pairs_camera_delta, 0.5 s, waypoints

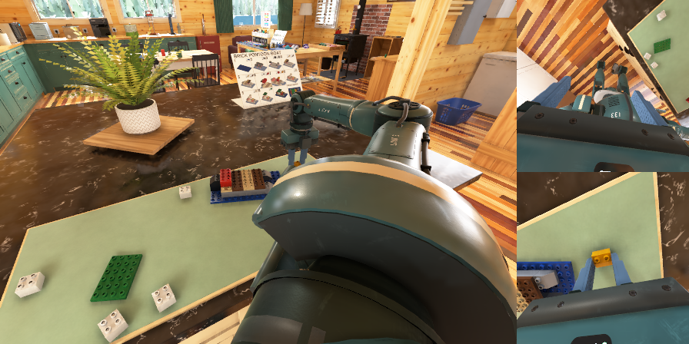R 130 -30 779, 0 82 57, 94 -20 28, 31. L -326 39 -107, 0 82 58, 44 -52 73, 110. Base. Head -64 35. Camera 458, 0 -82 -57

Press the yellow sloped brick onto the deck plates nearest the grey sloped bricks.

R: position x=-31 y=-30 z=-40 rotation rx=+0.3 ry=+26.3 rz=+17.9 grip=-31 | L: position x=+0 y=+0 z=+0 | base forward=+0 left=+0 turn_left=+0.0
